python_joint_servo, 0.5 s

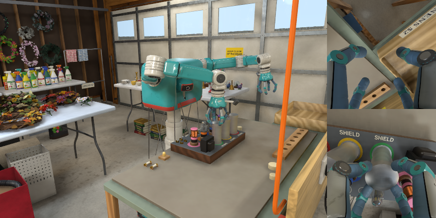R joints 94 67 -92 99 -77 76 -2, 485 -290 166, 1 0 -100, -64 -77 -1, 45, tips 0 -28 122, 29 0 122, 0 31 123, -30 0 123. L joints 77 65 -61 94 -98 97 140, 523 340 208, 14 14 -98, -10 99 13, 63, tips 0 38 123, 38 0 123, 0 -38 123, -39 0 123. Torso joints 429. Base. Camera 995 -1297 546, -62 74 -27, 77 63 -4
right.servo_j([1.639, 1.167, -1.599, 1.719, -1.348, 1.335, -0.041])
right.gripper.move(0.045)
right.move_thumb(0.000, -0.028, 0.122)
right.move_index(0.029, 0.000, 0.122)
right.move_middle(0.000, 0.031, 0.123)
right.move_ring(-0.030, 0.000, 0.123)
left.servo_j([1.345, 1.139, -1.063, 1.648, -1.705, 1.686, 2.439])
left.gripper.move(0.063)
left.move_thumb(0.000, 0.038, 0.123)
left.move_index(0.038, 0.000, 0.123)
left.move_middle(0.000, -0.038, 0.123)
left.move_ring(-0.039, 0.000, 0.123)
torso.move(0.429)
base.move(0.000, 0.000, 0.000)

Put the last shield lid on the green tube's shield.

right.servo_j([1.608, 1.154, -1.608, 1.712, -1.370, 1.306, -0.041])
right.gripper.move(0.030)
right.move_thumb(0.000, -0.003, 0.110)
right.move_index(-0.007, 0.003, 0.101)
right.move_middle(-0.001, -0.008, 0.100)
right.move_ring(0.008, 0.002, 0.101)
left.servo_j([1.347, 1.135, -1.064, 1.641, -1.706, 1.687, 2.437])
left.gripper.move(0.064)
left.move_middle(0.000, -0.039, 0.123)
left.move_ring(-0.038, 0.000, 0.123)
